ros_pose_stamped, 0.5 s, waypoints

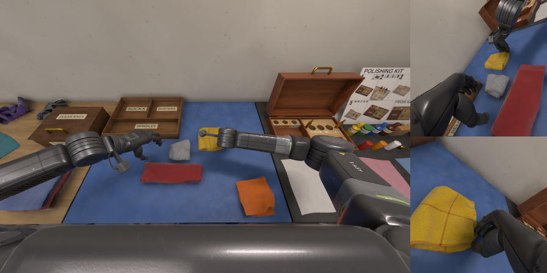R 454 -106 16, 0 -7 -100, 96 -27 1, 21, tips 13 27 125, 21 64 126, 4 63 125, -12 64 122, -28 65 109. L 337 214 142, 11 -8 -99, -81 57 -14, 58, tips 15 -10 124, 21 -83 125, 4 -84 125, -13 -84 122, -28 -86 109. Base. Head 0 54. Camera 64 2 625, 58 0 -82, 0 -100 0
right_pose: {position: {x: 0.4544, y: -0.1057, z: 0.0164}, orientation: {x: 0.797, y: 0.603, z: -0.022, w: 0.025}}
right_gripper: {position: 0.0212}
right_thumb: {thumb_x: 0.0135, thumb_y: 0.0273, thumb_z: 0.1248}
right_index: {index_x: 0.0208, index_y: 0.0638, index_z: 0.1256}
right_middle: {middle_x: 0.0042, middle_y: 0.0632, middle_z: 0.1253}
right_ring: {ring_x: -0.0123, ring_y: 0.0643, ring_z: 0.1220}
right_little: {little_x: -0.0276, little_y: 0.0651, little_z: 0.1091}
left_pose: {position: {x: 0.3372, y: 0.2144, z: 0.1424}, orientation: {x: -0.460, y: 0.885, z: -0.062, w: 0.030}}
left_gripper: {position: 0.0581}
left_thumb: {thumb_x: 0.0147, thumb_y: -0.0103, thumb_z: 0.1239}
left_index: {index_x: 0.0209, index_y: -0.0832, index_z: 0.1251}
left_middle: {middle_x: 0.0043, middle_y: -0.0835, middle_z: 0.1247}
left_ring: {ring_x: -0.0126, ring_y: -0.0840, ring_z: 0.1216}
left_little: {little_x: -0.0279, little_y: -0.0860, little_z: 0.1095}
base: {forward: 0.0000, left: 0.0000, turn_left: 0.000}
head: {pan: 0.000, tilt: 0.951}

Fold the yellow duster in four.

right_pose: {position: {x: 0.4481, y: -0.1067, z: 0.0130}, orientation: {x: 0.827, y: 0.561, z: -0.023, w: 0.028}}
right_gripper: {position: 0.0000}
right_thumb: {thumb_x: 0.0165, thumb_y: 0.0474, thumb_z: 0.1188}
right_index: {index_x: 0.0208, index_y: 0.0521, index_z: 0.1226}
right_middle: {middle_x: 0.0042, middle_y: 0.0557, middle_z: 0.1232}
right_ring: {ring_x: -0.0123, ring_y: 0.0557, ring_z: 0.1214}
right_little: {little_x: -0.0275, little_y: 0.0577, little_z: 0.1091}
left_pose: {position: {x: 0.3378, y: 0.2144, z: 0.1422}, orientation: {x: -0.460, y: 0.885, z: -0.062, w: 0.029}}
left_gripper: {position: 0.0580}
left_thumb: {thumb_x: 0.0148, thumb_y: -0.0103, thumb_z: 0.1239}
left_index: {index_x: 0.0208, index_y: -0.0830, index_z: 0.1251}
left_middle: {middle_x: 0.0044, middle_y: -0.0836, middle_z: 0.1247}
left_ring: {ring_x: -0.0126, ring_y: -0.0835, ring_z: 0.1217}
base: {forward: 0.0001, left: 0.0000, turn_left: 0.000}
